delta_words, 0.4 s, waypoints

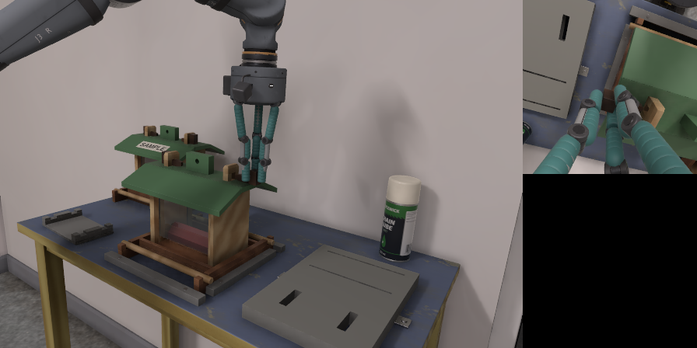R -5 193 728, 0 100 0, -90 0 -43, 19. Base. Camera 385, 1 26 97, 100 -5 0

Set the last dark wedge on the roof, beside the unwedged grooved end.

R left 9 down 3 away 10 ccw 1 close 9 B500500500
